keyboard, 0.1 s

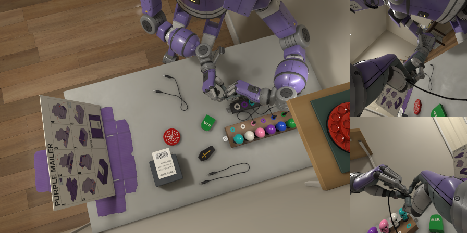R 212 1010 315, 66 29 -69, -56 -43 -71, 5, tips 19 32 107, 20 59 108, 7 45 62, -10 43 56. L 219 992 323, -60 79 -12, 69 44 -57, 0, tips 14 -36 124, 16 -55 125, 6 -45 63, -10 -42 56. Base. Camera 1181, 1 97 23, 100 -1 0

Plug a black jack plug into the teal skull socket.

R> z6 thumb -1 1 0 middle 0 -1 2 ring 0 -1 2
